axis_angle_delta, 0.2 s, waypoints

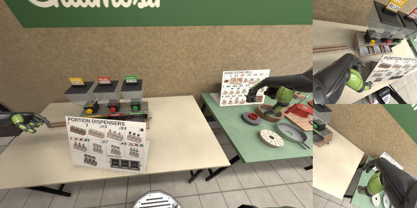R 329 -377 431, 0 0 -100, 100 0 0, 51, tips 15 13 124, 24 79 126, 6 79 125, -10 40 66, -21 39 60. L 440 522 252, -39 -75 -54, -87 9 49, 32, tips 15 -14 125, 15 -79 125, 6 -43 74, -10 -40 66, -22 -39 60. Base. Head -5 43. Camera 104 -6 676, 73 -6 -68, -9 -100 0

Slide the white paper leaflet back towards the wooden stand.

done
